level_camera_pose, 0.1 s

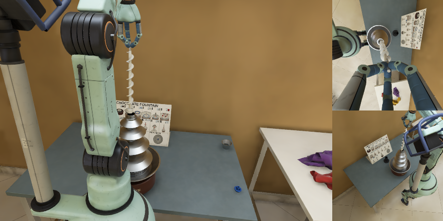R -141 152 852, -1 99 17, 64 -12 76, 2, tips 0 -8 145, 7 5 146, -8 5 146. Base. Camera 913, 2 47 88, 100 -4 0
R465538463499599517564488576002t500500500i500500500m500500500 B500500500

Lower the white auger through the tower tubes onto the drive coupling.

R465536463499599517564488576017t500518489i473488480m525485480
